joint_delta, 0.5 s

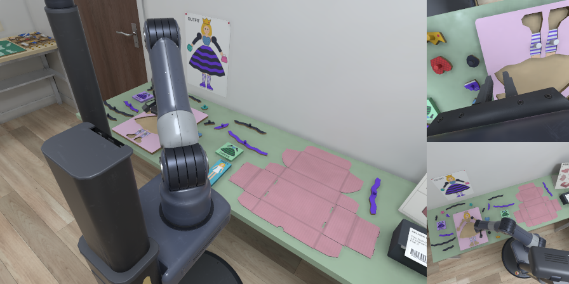R joints -53 52 80 0 48 46, 364 400 68, 0 1 -100, -12 99 1, 24. Torso joints 493. Base. Camera -304 -357 763, 64 46 -61, 60 -80 2

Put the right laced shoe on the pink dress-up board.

R591480569497455353500 B500500500
